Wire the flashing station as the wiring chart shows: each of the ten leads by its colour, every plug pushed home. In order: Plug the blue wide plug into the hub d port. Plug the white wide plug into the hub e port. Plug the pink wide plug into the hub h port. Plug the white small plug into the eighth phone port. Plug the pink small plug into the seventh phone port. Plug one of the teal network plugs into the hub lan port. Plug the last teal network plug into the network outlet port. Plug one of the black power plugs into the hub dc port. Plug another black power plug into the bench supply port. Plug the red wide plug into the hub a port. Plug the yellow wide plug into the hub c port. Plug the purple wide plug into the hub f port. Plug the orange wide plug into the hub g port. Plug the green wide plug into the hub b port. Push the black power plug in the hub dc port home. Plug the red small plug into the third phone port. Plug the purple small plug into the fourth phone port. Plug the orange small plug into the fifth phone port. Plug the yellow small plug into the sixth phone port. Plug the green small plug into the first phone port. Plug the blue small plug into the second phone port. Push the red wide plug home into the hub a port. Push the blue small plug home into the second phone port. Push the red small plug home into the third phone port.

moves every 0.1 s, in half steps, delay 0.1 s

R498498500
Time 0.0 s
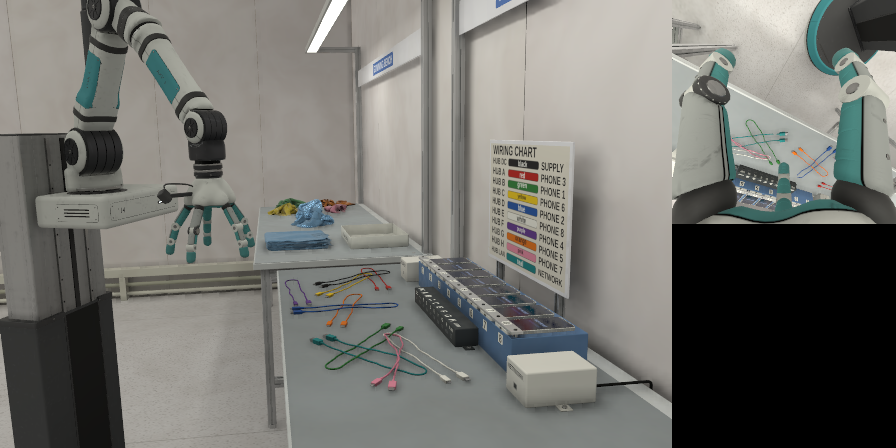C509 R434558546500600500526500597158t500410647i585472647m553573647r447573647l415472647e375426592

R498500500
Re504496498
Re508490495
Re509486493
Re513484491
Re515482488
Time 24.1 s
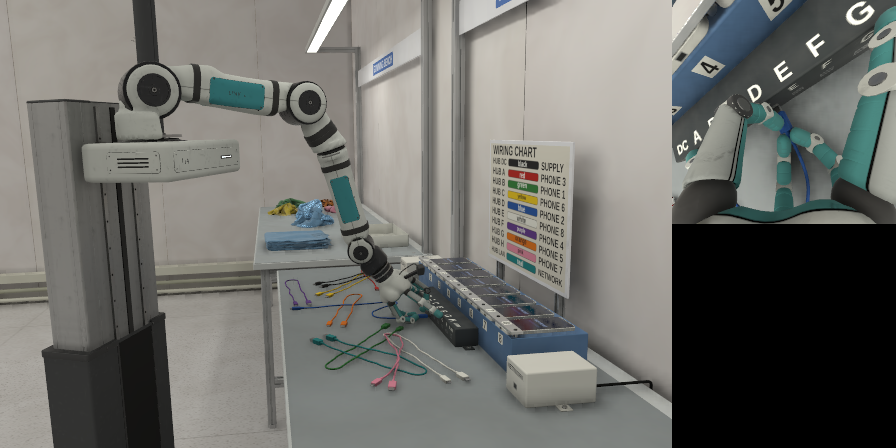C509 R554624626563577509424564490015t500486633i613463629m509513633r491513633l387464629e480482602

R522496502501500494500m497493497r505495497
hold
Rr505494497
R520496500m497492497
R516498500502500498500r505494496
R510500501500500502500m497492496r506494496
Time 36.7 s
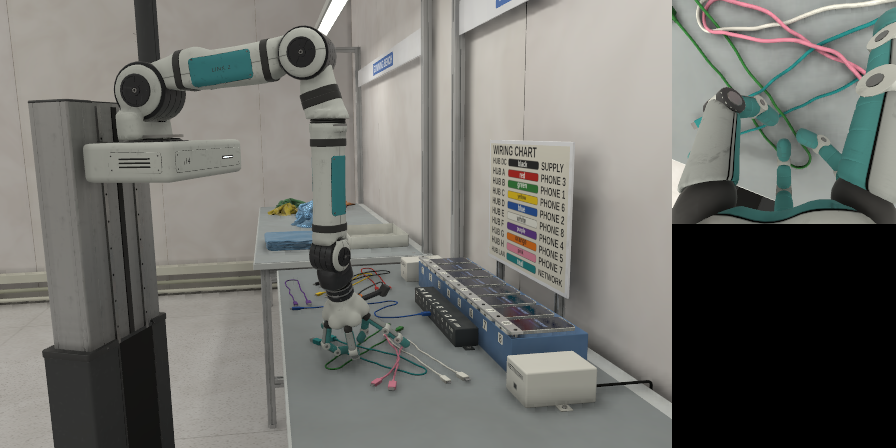C509 R509622560520594529446535424030t500477632i613464629m514519633r486519633l389464631e488461543

R500520500
R498518500500500498500
R498512500
hold
hold
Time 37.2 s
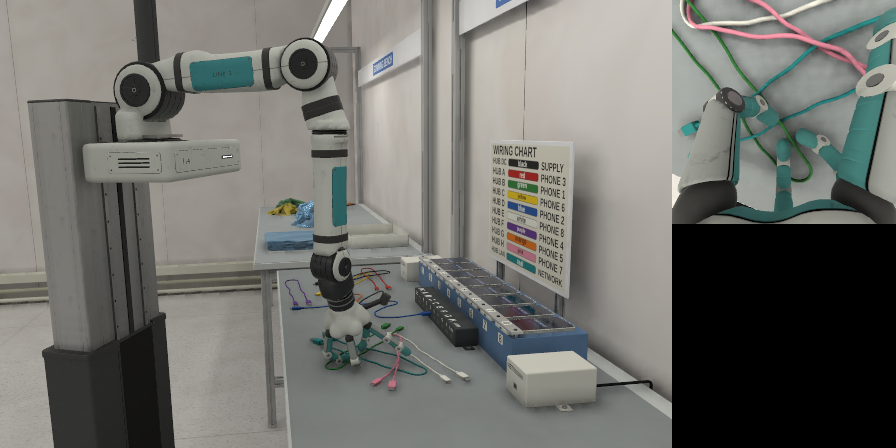C509 R510627560520594529446535424029t500477632i613464629m514518632r486518632l389464631e489466543

Rt500501501m499500501r501500501
Rt500505501m497497501r503497501
R498506500t500508500m495494500r505494500
Rt500510500m493492500r507492500
Rt500501499i499500501m498499499r502499499l499500499
Rt500503498i495501504m497498498r503498498l501500501
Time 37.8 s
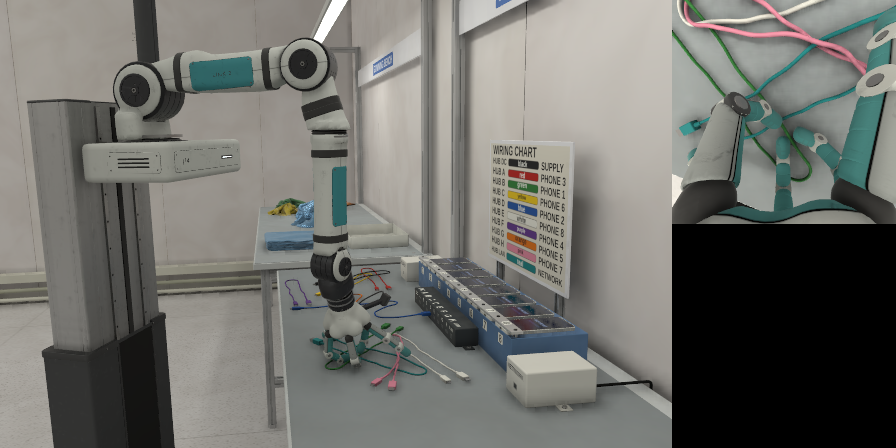C509 R510627560520594528446535423018t500484633i613464629m511513633r489513633l389464631e489467543

Rt500504497i494502505m497498498r503498498l504501504
Rt500505498i494502505r503497499l506502505
Ri494502505l506502505
Ri494502505l505502504
Ri494502504l505502504
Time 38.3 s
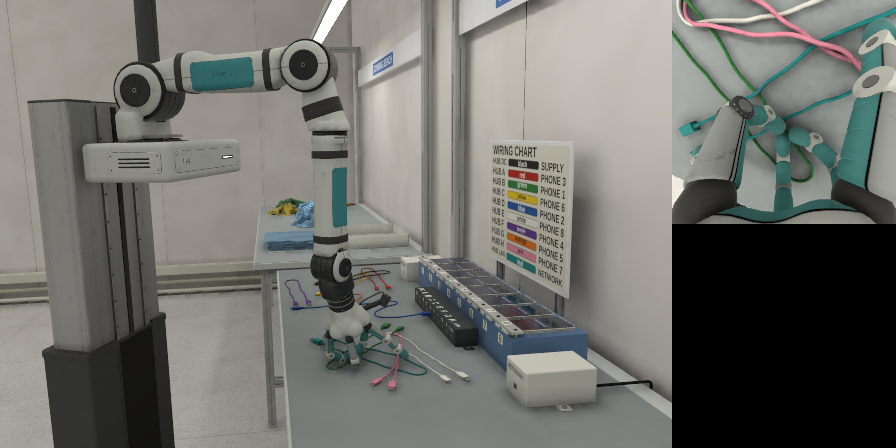C509 R510627560520594529446535423009t500489630i606465634m508510631r491510631l394465635e489467543

Ri494502504
Ri494502504l503501502
Ri494502504l501500501
Ri494502504
Rl501500500
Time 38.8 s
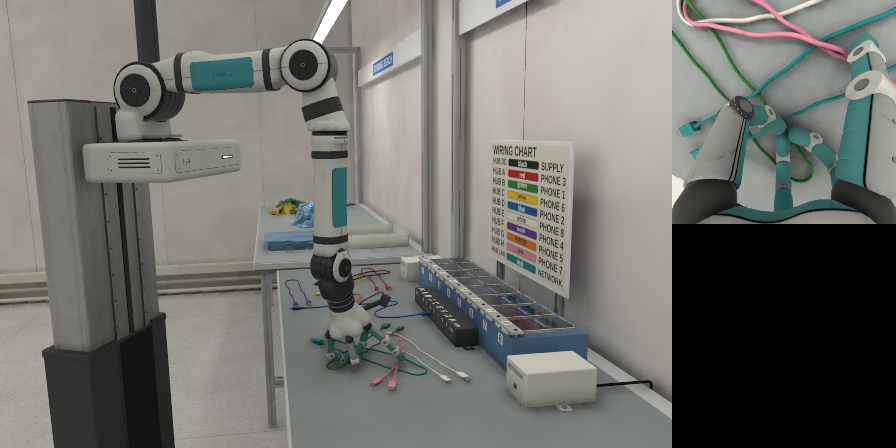C509 R510627560520594529446535424009t500489630i598468641m508510631r492510631l400467639e489467543

Rl500500499
Rl500500499
Ri499500500l503501502
Rl506502504
hold
